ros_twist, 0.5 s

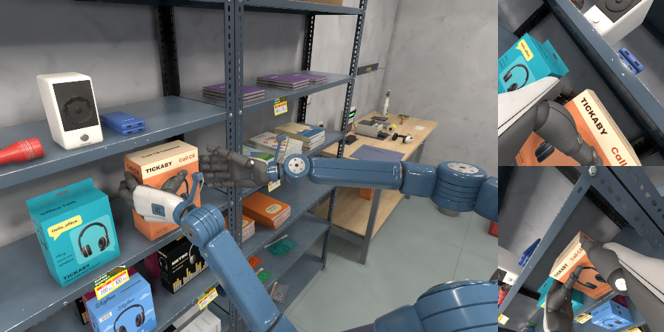R 646 637 1361, -47 88 -8, 88 46 -14, 42, tips 79 147 105, 39 203 138, 7 219 144, -25 205 138, -57 175 121. L 680 789 1353, 99 12 0, 12 -99 0, 136, tips 21 16 175, 30 -149 177, 5 -150 178, -18 -150 173, -39 -145 147. Camera -164 589 1776, 90 -9 -42, -9 -100 1

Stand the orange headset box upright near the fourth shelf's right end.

right_twist: {linear: {x: 0.022, y: -0.027, z: -0.001}, angular: {x: 0.00, y: 0.00, z: 0.00}}
right_gripper: {position: 0.038}
right_thumb: {thumb_x: 0.000, thumb_y: 0.000, thumb_z: 0.000}
right_index: {index_x: -0.003, index_y: 0.000, index_z: -0.001}
right_middle: {middle_x: -0.003, middle_y: -0.001, middle_z: 0.002}
right_ring: {ring_x: 0.000, ring_y: 0.000, ring_z: 0.000}
right_little: {little_x: 0.000, little_y: 0.000, little_z: 0.000}
left_twist: {linear: {x: -0.010, y: 0.013, z: -0.001}, angular: {x: 0.00, y: 0.00, z: 0.00}}
left_gripper: {position: 0.134}
left_thumb: {thumb_x: 0.000, thumb_y: 0.000, thumb_z: 0.000}
left_index: {index_x: 0.000, index_y: 0.002, index_z: 0.000}
left_middle: {middle_x: 0.000, middle_y: 0.000, middle_z: 0.000}
left_ring: {ring_x: 0.000, ring_y: 0.000, ring_z: 0.000}
left_little: {little_x: 0.000, little_y: 0.000, little_z: 0.000}
